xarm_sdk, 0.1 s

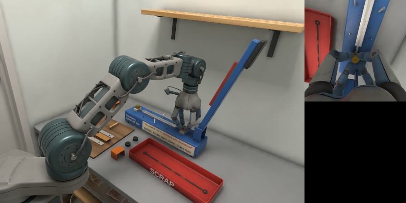R 651 -248 105, 0 0 -100, 81 -58 0, 25, tips 0 -22 157, 22 0 158, 0 23 157, -22 0 157. Base. Camera -69 -572 587, 74 51 -44, 60 -80 6
arm.set_servo_cartesian([651.2, -247.9, 104.8, 179.9, 0.2, 54.5])
arm.set_gripper_position(134)
arm.move_thumb(0.0, -21.7, 157.4)
arm.move_index(22.2, 0.0, 157.7)
arm.move_middle(0.0, 22.5, 157.4)
arm.move_ring(-21.9, 0.0, 157.4)
base.move(0.0, 0.0, 0.0)

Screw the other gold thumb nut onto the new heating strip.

arm.set_servo_cartesian([651.2, -247.6, 105.0, 179.9, 0.1, 80.6])
arm.move_thumb(0.0, -21.9, 157.4)
arm.move_index(22.3, 0.0, 157.4)
arm.move_middle(0.0, 22.3, 157.3)
arm.move_ring(-22.3, 0.0, 157.5)
